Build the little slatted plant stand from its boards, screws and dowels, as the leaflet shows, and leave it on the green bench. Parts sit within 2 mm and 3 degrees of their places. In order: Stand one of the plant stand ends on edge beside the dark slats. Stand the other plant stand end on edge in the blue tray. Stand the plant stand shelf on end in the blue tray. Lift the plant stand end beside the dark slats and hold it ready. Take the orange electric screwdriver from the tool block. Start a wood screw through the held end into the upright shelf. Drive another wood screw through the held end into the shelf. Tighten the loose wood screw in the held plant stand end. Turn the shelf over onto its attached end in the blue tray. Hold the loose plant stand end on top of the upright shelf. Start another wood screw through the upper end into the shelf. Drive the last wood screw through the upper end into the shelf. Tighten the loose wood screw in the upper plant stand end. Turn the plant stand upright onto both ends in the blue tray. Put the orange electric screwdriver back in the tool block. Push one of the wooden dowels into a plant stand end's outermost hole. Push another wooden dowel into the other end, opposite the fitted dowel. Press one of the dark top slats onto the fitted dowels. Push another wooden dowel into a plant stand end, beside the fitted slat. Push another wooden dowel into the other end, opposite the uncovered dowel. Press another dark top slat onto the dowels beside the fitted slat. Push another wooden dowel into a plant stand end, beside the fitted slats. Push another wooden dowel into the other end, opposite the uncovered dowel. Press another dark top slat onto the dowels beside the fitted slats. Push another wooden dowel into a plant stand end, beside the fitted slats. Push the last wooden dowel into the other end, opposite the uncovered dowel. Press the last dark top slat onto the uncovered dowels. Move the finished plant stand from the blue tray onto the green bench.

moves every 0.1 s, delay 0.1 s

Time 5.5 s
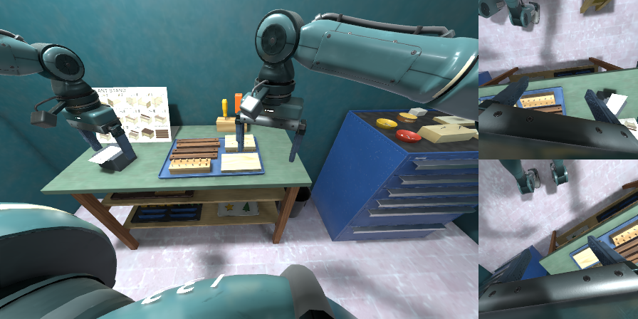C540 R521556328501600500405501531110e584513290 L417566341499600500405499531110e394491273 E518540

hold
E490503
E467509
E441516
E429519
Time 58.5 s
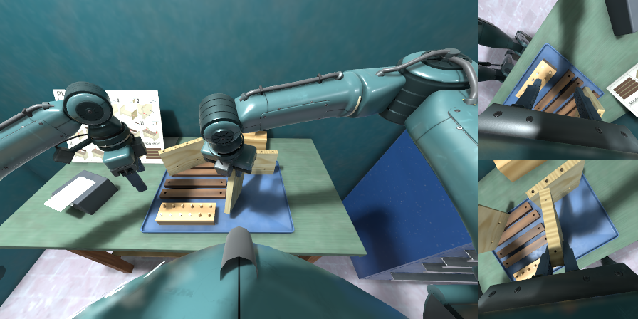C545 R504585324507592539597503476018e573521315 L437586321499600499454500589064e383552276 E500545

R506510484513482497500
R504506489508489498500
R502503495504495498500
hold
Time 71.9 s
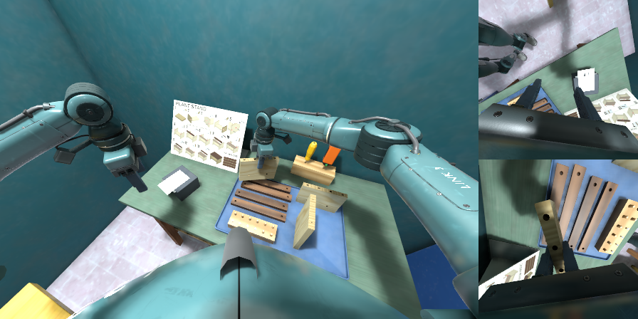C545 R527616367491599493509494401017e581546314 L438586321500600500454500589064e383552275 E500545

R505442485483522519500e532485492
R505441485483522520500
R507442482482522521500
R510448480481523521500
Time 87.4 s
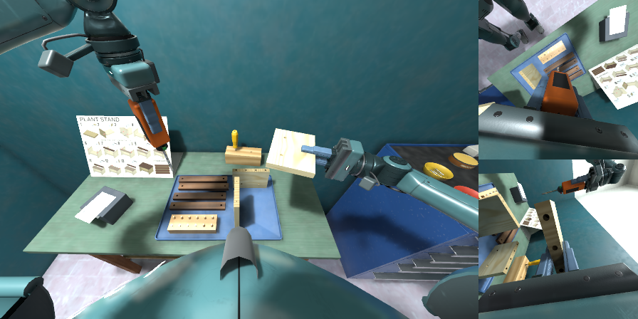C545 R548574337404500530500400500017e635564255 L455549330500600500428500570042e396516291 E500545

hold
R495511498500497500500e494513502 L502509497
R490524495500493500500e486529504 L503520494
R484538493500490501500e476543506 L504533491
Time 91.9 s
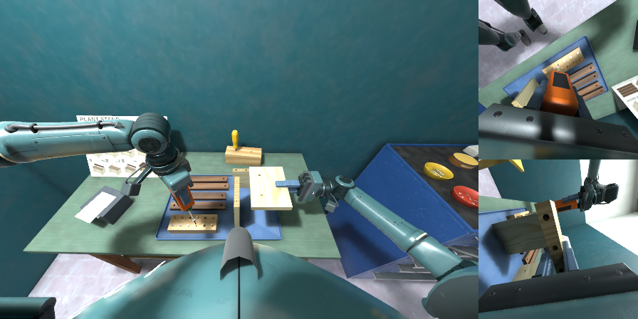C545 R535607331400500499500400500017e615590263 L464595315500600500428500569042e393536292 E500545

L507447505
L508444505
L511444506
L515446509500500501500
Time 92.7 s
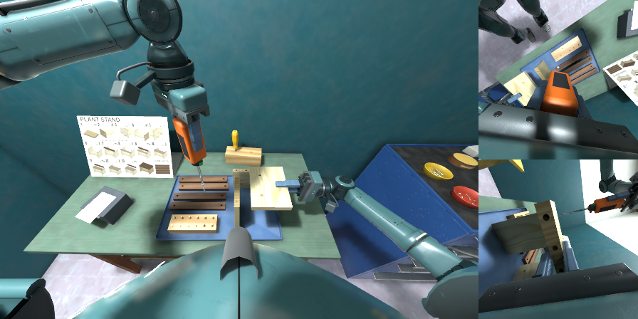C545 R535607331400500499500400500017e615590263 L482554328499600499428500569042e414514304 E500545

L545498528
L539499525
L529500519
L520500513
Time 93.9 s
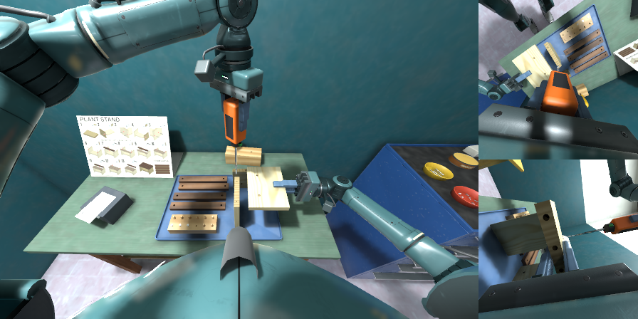C545 R532607331400500499500400500017e614591263 L501553340499600500428500569042e435513311 E500545

R462500498
R468500497e489507506
R477500497e493504505
R489499499
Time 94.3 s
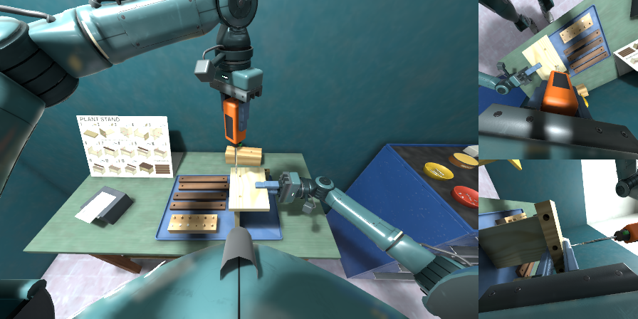C545 R518607330400500499500400500017e609594265 L501553340499600500428500569042e435513311 E500545

R497499500
R500500500
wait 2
R501502500
R501504500
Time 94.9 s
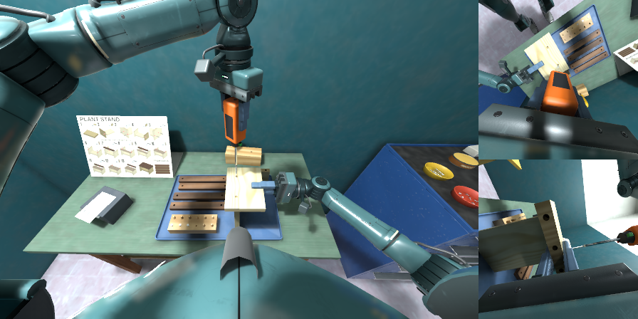C545 R516607330400500499500400500017e607595266 L501553340499600500428500569042e435513311 E500545

R501504500
R500504499
R500504499
R500504500
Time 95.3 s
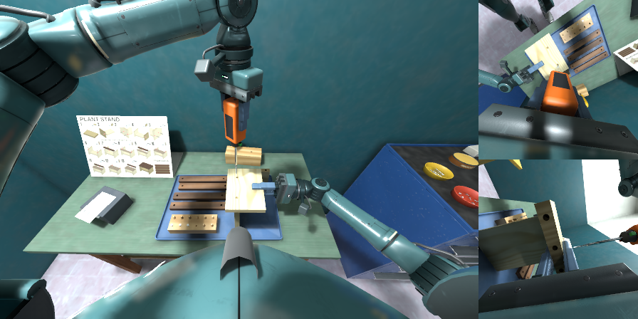C545 R516609330400500499500400500017e607595266 L501553340499600500428500569042e435513311 E500545

R500505500
R500499500
hold
hold
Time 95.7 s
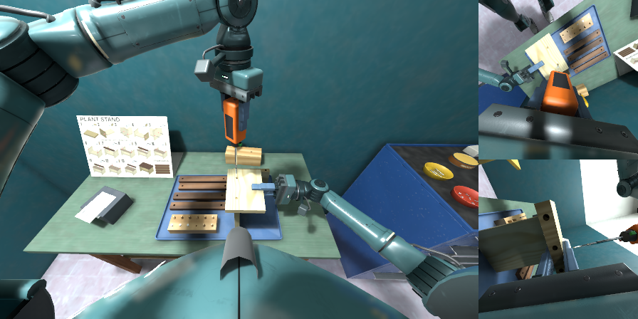C545 R516609330400499499501400500017e607596266 L501553340499600500428500569042e435513311 E500545

hold
hold
hold
R501502500500500498500 L501506501
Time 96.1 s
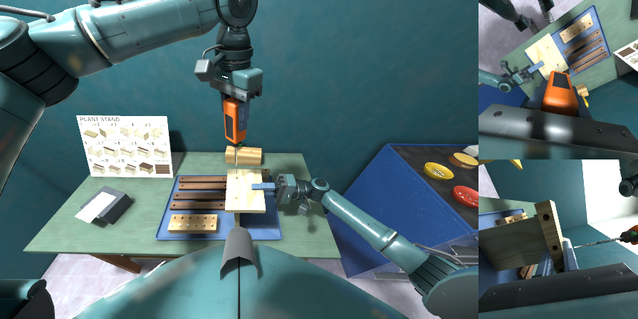C545 R516609330400500499500400500017e607596266 L501553340499600500428500569042e435513311 E500545

R501505500500501496500 L502513501
L501515501
L500512500
L500510500
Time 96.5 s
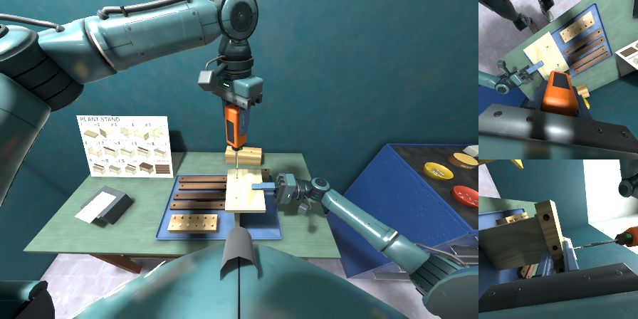C545 R516609330400501499499400500017e607595266 L502558341499600500428499569042e435516312 E500545

L500510500
L500511501
L500509501
L500505500
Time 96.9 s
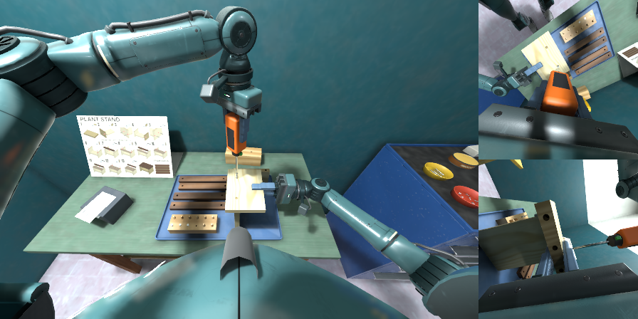C545 R516609330400501499499400500017e607595266 L502563341499600500428499569042e435518312 E500545

hold
hold
hold
hold
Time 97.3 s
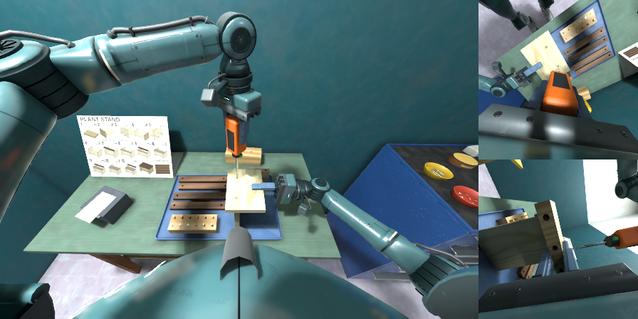C545 R516610330400501499499400500017e607595266 L502564341499600500428499569042e434519313 E500545

hold
L500505501
L500508501
R501505500500500497500 L500510500
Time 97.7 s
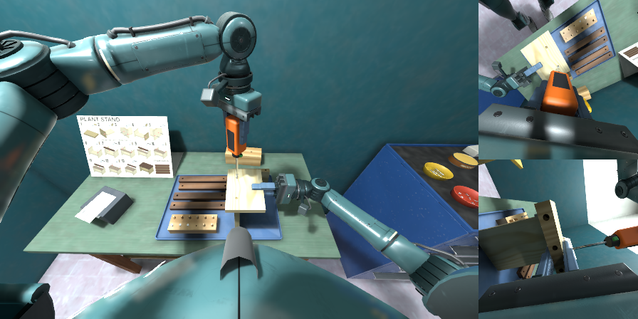C545 R516610330400501499499400500017e607595266 L502564341499600500428499569042e434519313 E500545

L500512501
L499513501
hold
L499513501
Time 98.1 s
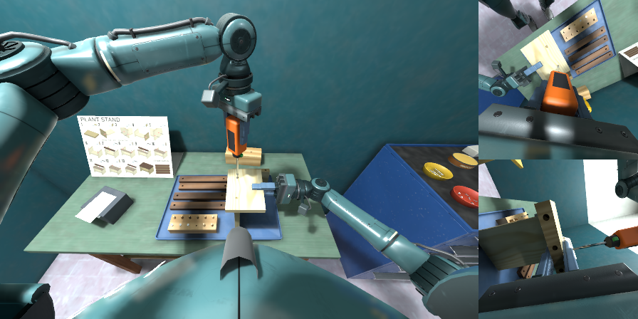C544 R516610330400501500499400500017e607595266 L502564341500600501427499569042e434519313 E500545

hold
L500514501
hold
hold
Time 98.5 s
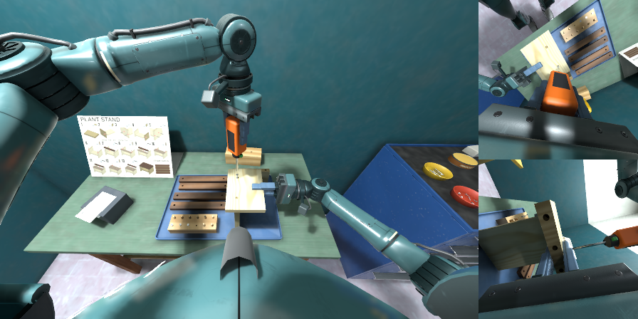C544 R516610330400501500499400500017e607595266 L502564341500600501427499569042e434519313 E500545

hold
L499508501
L499502501
L498492501
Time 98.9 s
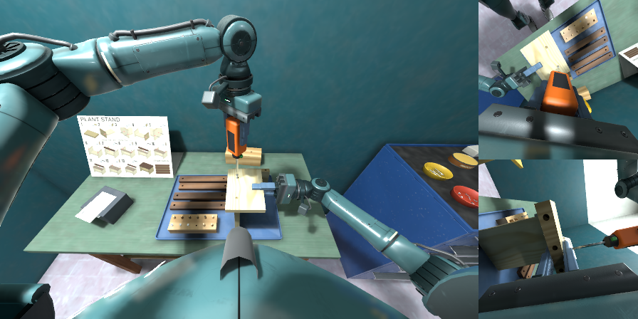C544 R516609330400501500499400500017e607595266 L502565341499600500427499569042e434519313 E500545

L495484498
L480486490e480491493
L465496481e463495489
L454503477e453502485
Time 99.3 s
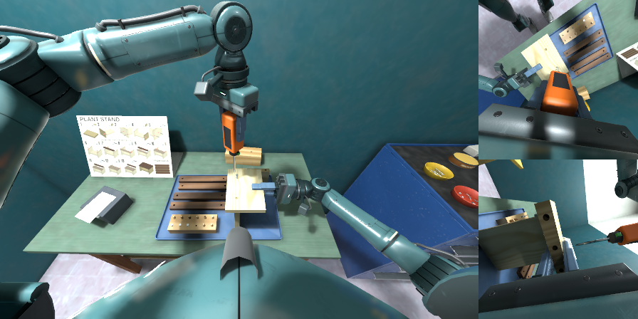C545 R516609330400501499499400500017e607595266 L498560339499600500428499569042e430517311 E500545

L451506475e451506481
L452511475e451509477
L455518476e454512475
L460528479
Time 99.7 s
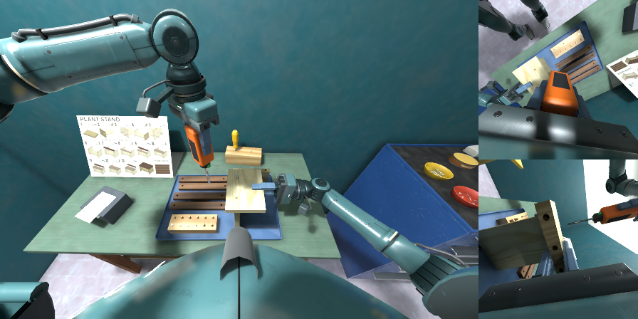C545 R516609330400501499499400500017e607595266 L476565326500600500428499569042e404521300 E500545

L465537482
L473545485
L479549489
L484546492
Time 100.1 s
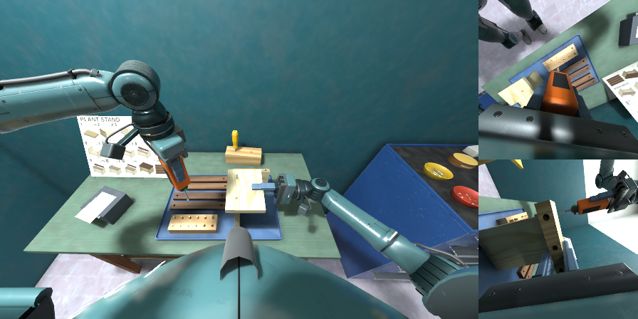C545 R516610330400501499499400500017e607595266 L463580319499600500428500569042e394529292 E500545

L487540493
L490529494e492511491
L494519497e494504494
L497509499
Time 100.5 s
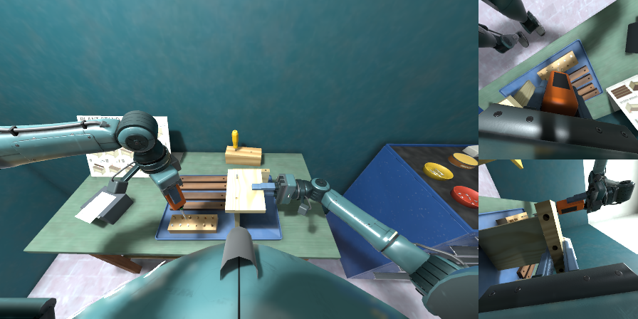C545 R516610330400501499499400500017e607595266 L456599315499600500428500569042e389537287 E500545

hold
hold
hold
hold
L501507501
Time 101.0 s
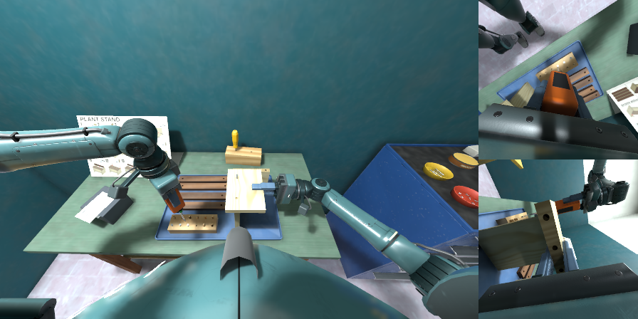C545 R516609330400501499499400500017e607595266 L456600315499600500428500569042e388537287 E500545

L502515501
L502516500
L501513500
L501510501
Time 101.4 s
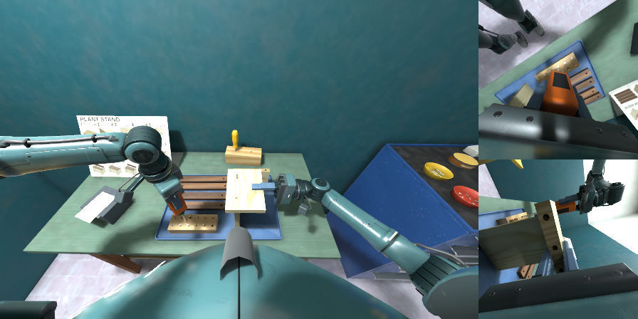C545 R516609330400501499499400500017e607595266 L457606315499600500428500569042e389540287 E500545

L500508501
L500505500
hold
hold
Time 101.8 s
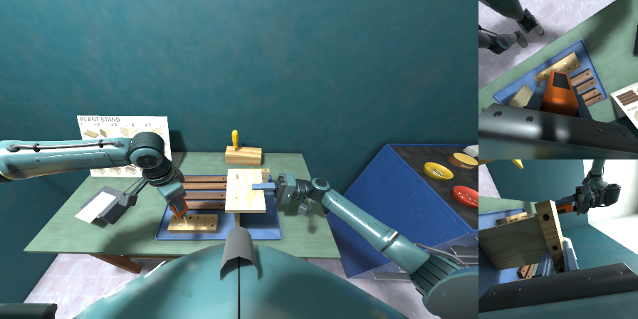C545 R516610330400501499499400500017e607595266 L457608316499600500428499569042e390541288 E500545

hold
L499503500
hold
hold
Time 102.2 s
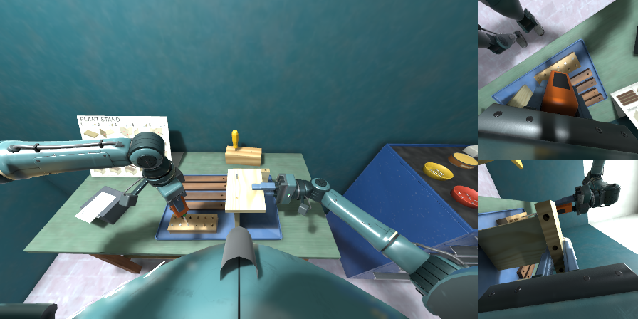C545 R516610330400501499499400500017e607595266 L457608316499600500428499569042e389541288 E500545

hold
hold
hold
hold
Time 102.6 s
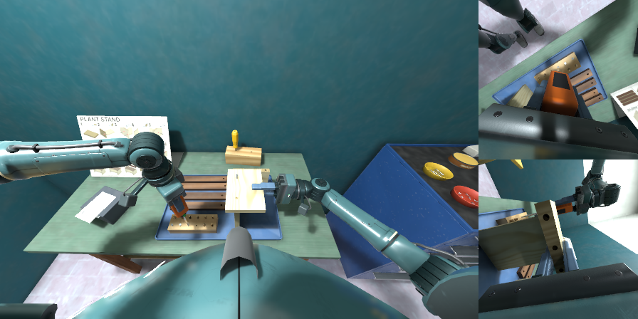C545 R516610330400501499499400500017e607595266 L456608316499600500428499569042e389541288 E500545

hold
hold
hold
hold
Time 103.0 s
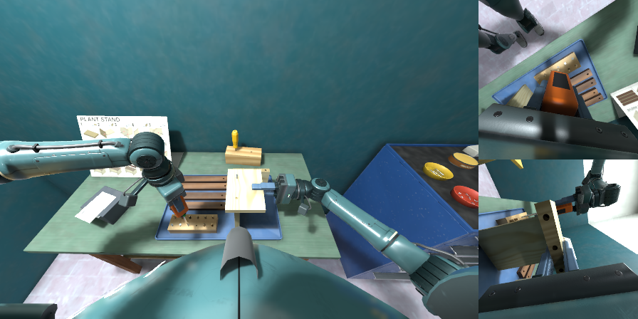C545 R516610330400501499499400500017e607595266 L456608316499600500428499569042e389541288 E500545

L500492500
L500481500
L500471501
L501465501
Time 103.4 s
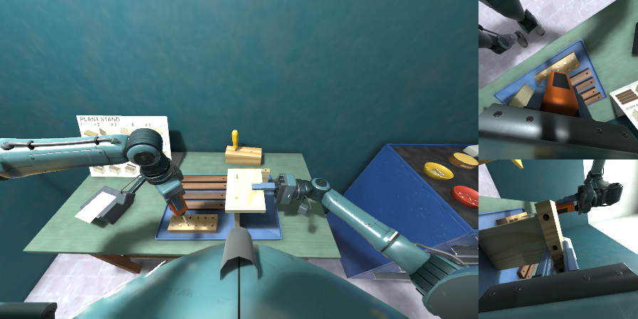C545 R516609330400501499499400500017e607595266 L457603315499600500428500569042e389538287 E500545

L504458501e502480502
L507452501e504477504
L508447501e506477505
L509444501e509475506
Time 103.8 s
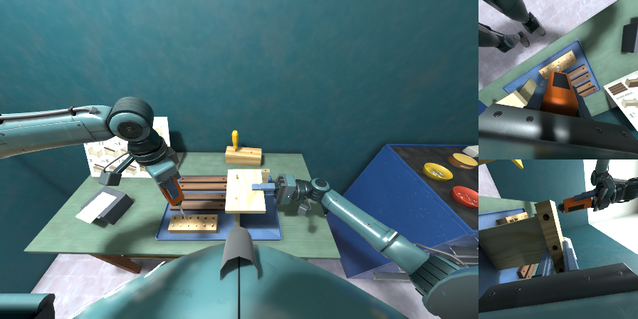C545 R516610330400501499499400500017e607595266 L458587316499600500428500569042e390532288 E500545

L512443502
L518447502
L531456504
L543468505
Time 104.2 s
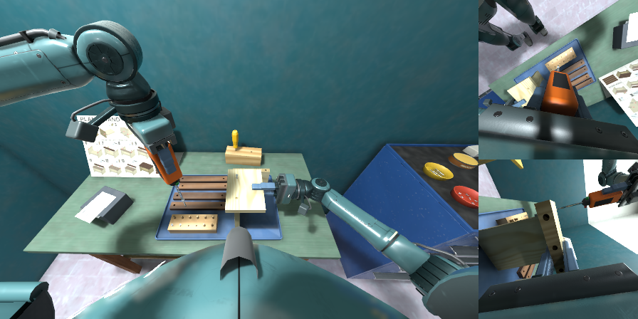C545 R516609330400501499499400500017e607595266 L464562316499600500428500569042e395521292 E500545

L552482505e545480526
L556493506e549483524
L553497506
L547498505
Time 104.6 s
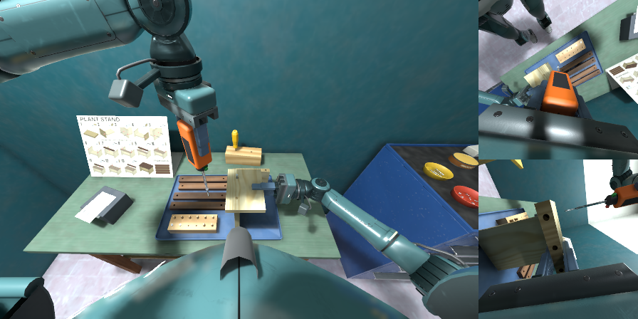C545 R516609330400501499499400500017e607595266 L485553319499600500428500569042e414512303 E500545

L535499504
L523500503
L511500502
hold
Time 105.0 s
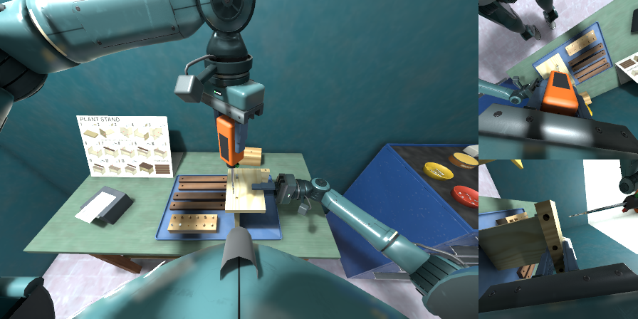C545 R516609330400501499499400500017e607595266 L501552321499600500428499569042e429510309 E500545

hold
hold
hold
hold
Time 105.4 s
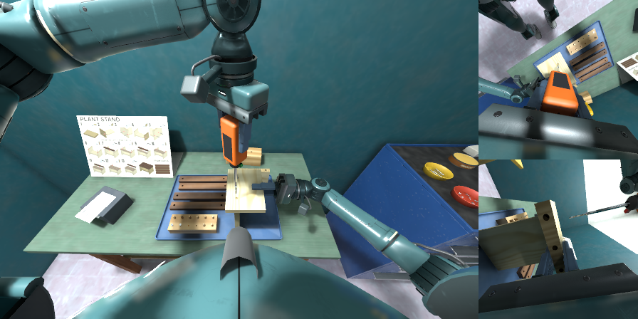C545 R516609330400501499499400500017e607595266 L502553321499600500428500569042e430510309 E500545

L500507501
L501515501
L501516501
L501512500
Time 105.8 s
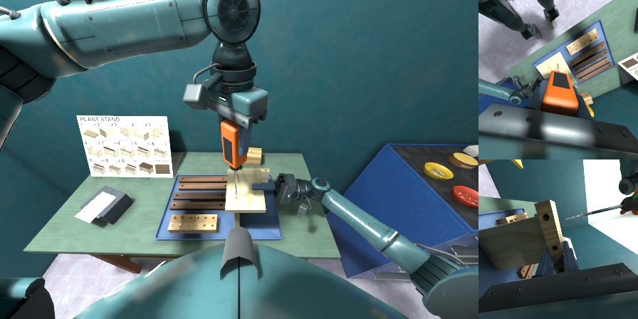C545 R516609330400501499499400500017e607595266 L502557321499600500428499569042e430512310 E500545

L501511500
L500511500
L500511500
L500509500
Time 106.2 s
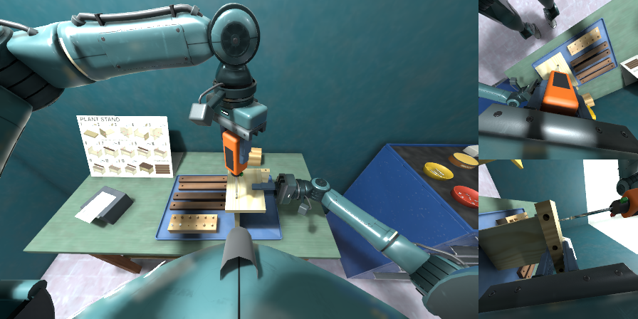C545 R516609330400501499499400500017e607595266 L502562321499600500428499569042e430515310 E500545

L500505500
hold
hold
L500503501
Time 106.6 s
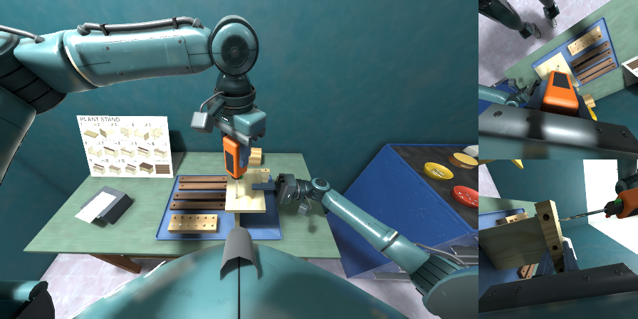C545 R516610330400501499499400500017e607595266 L502564321499600500428499569042e430516311 E500545

L500506501
L500509500
L499512500
L499513501
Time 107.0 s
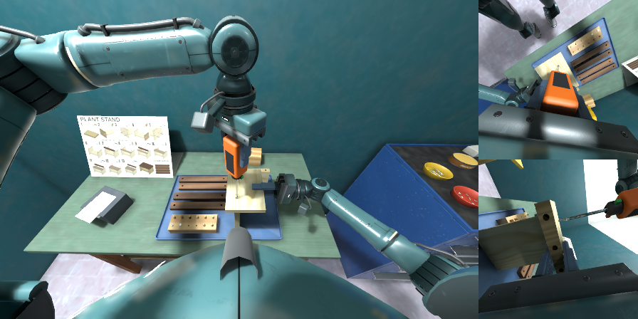C544 R516610330400501499499400500017e607595266 L503564321500600501427499569042e429516311 E500545

L499514501
L500515501
L500515501
hold
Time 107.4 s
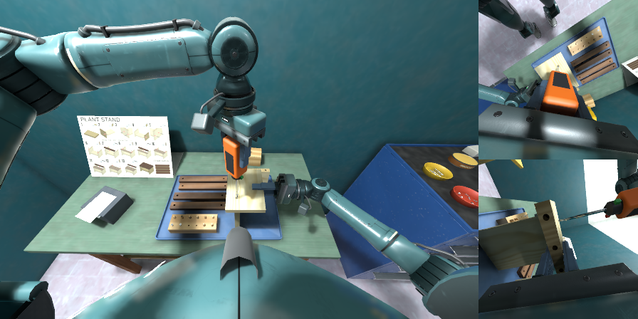C544 R516610330400501500499400500017e607595267 L503564321500600501427499569042e430516311 E500545

L499515501
L499515501
hold
L500515502
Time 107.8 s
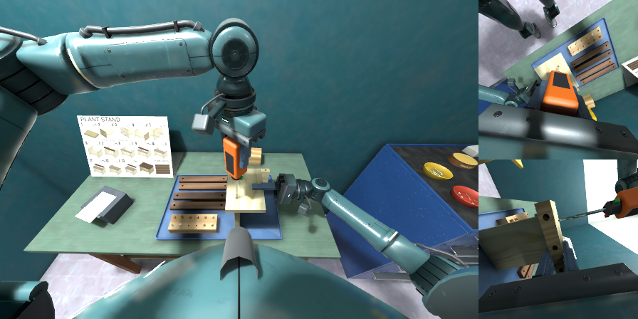C544 R516610330400501500499400500017e607595266 L502565321499600500427499568042e430516311 E500545

hold
hold
L499515501
hold
